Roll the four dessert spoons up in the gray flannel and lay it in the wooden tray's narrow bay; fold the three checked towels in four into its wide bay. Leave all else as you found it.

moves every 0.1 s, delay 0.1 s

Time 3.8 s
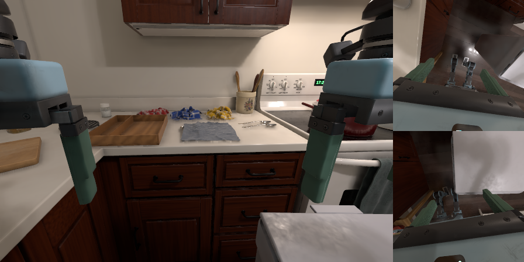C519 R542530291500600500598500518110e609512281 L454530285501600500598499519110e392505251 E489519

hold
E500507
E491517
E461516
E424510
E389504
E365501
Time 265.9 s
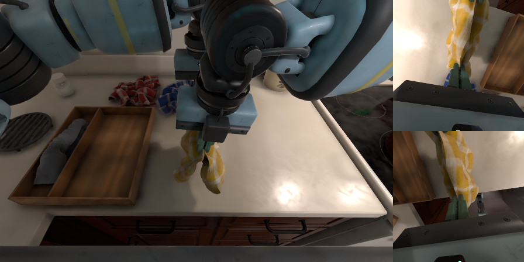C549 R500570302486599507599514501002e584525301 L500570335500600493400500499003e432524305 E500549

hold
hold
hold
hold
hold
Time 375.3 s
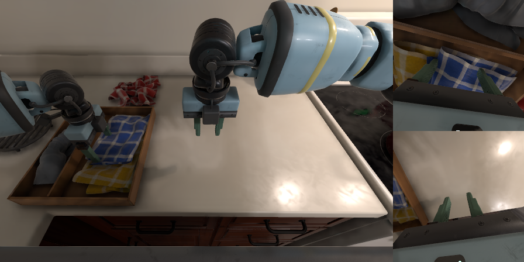C549 R504584324501600508600499501038e579528303 L421611332500600501499499600094e370545276 E500549

L500494499
L500483500500500500497
L500471501500501500500
L501466502500503501494
L504471507502507502500
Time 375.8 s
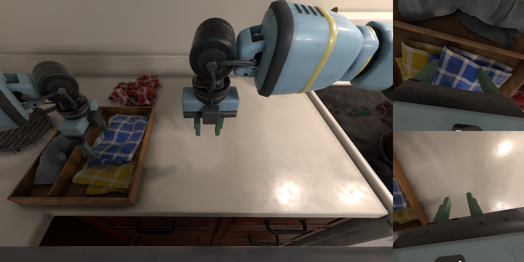C549 R505584324501600508600499501038e580528303 L421604332500600500499500600091e370543276 E500549

L507482512503511503494
L510490516503514503500
L511493518504516503495e512493512
L512495518505517503500e512492511
L512495518505517503495e512494511
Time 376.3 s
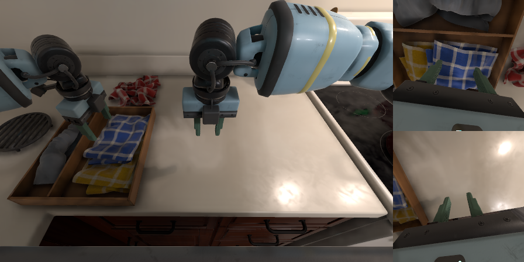C549 R505584324501600508600499501038e580528303 L425595339496600506521495598075e374538281 E500549

L512496517505516503500e511498511
L512495518505516503494
L512494518505517503500
L512493518505517503495
L512495518505516503500
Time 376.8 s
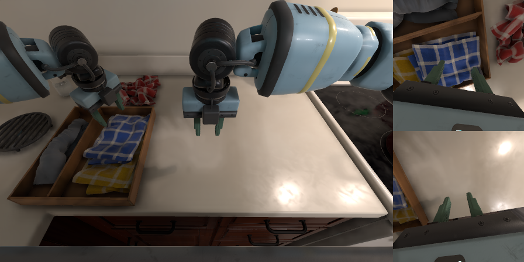C549 R505584324501600508600499501038e580528303 L433591350494598518555488583059e382536287 E500549

L513495518505516503495
L512495518505516504500
L512495518505517503494
L513495518504517503500
L513495517504516503495
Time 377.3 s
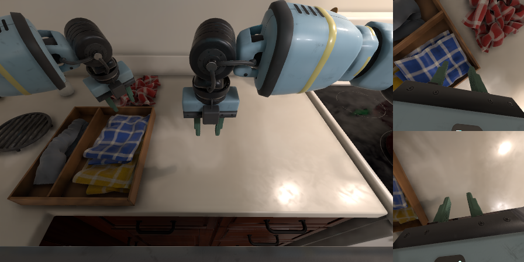C549 R505584324501600508600499501038e580528303 L439588360495596529579486560048e388535292 E500549

L513494517505516503500
L512494517505516503497
L510496514504513502500
L507497510503509502500
L504499505502505501500
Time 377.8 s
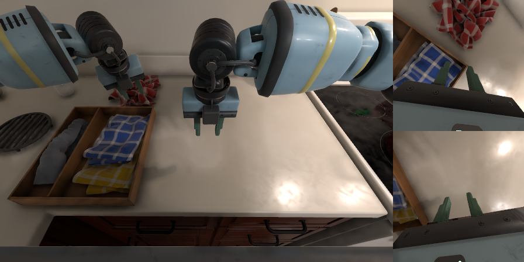C549 R505584324501600508600499501038e580528303 L445586368499593536592487536040e392535294 E500549

hold
hold
hold
R508500501 L501502504499499500497
R517500502500501500500 L503506508499499501490
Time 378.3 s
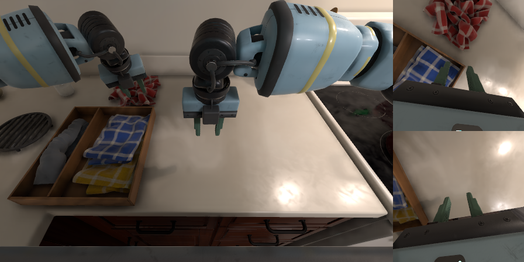C549 R506584325501600509600499501038e581528303 L447586370500593537594487533037e393535295 E500549

R526501503500502501500 L507509512498498502500
R532501503500502501503e529499490 L508511516498498502493
R536501504500502500500 L508512517498498502500
R536501504500502499500 L508512517498497502493
R535502504500502500500 L508513517497497502500
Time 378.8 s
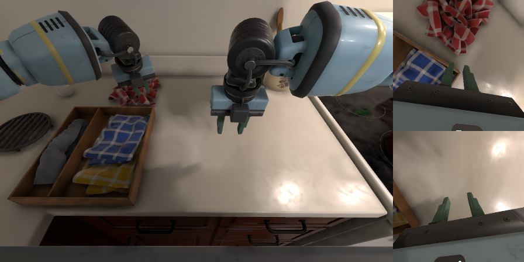C549 R523584327501600509600500497041e596529298 L450592379495594533593492537016e405538301 E500549

R536501504500502500500 L507512517497498502493
R536501504500502500500 L507512517498498503500
R535501504500502500500 L508512517498498503500
R535501504500502500500e523501483 L508512517498498502500
R535501504500502499500e523500482 L506513516499498502492
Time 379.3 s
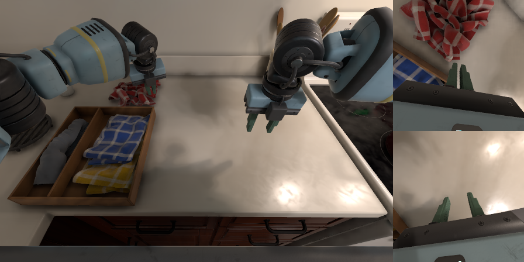C549 R541585329500600509600500494041e609531291 L454598387490595528591498540008e419541305 E500549

R535502505500502500500e520501483 L504514513499498501500
R535503505499502500500e521505482 L502516511
R535502505500503500500 L500515510
R535503504500503500500 L498516508
R535504504500503500500 L495518505
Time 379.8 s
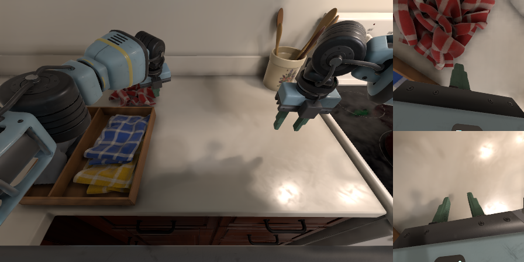C549 R563587332501600508599500489041e623534279 L455608394488596526591500542000e439549307 E500549

R533503504500503499500 L492516503
R527502504500503499500 L489514499
R519502503500503500500 L488511497
R509501501 L493506497
hold
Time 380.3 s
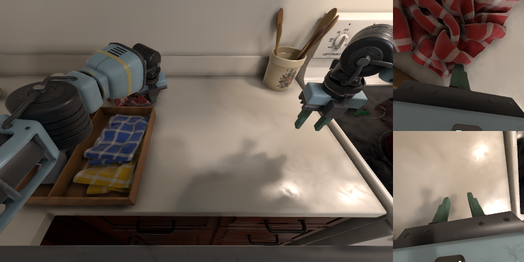C549 R576588333502600508599500484041e628536273 L451614394488596527591499542000e434551307 E500549

hold
L500502500
hold
hold
hold
L500503500
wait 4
L499500501499500501500
L497498502
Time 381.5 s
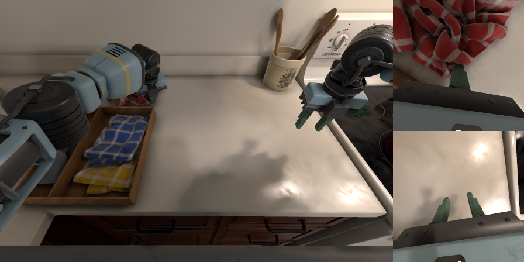C549 R576588333502600508599500484041e628536273 L450614394488596527591500542000e435552307 E500549

L495497502
R500499500 L493498502
L494502502
L497505501
hold
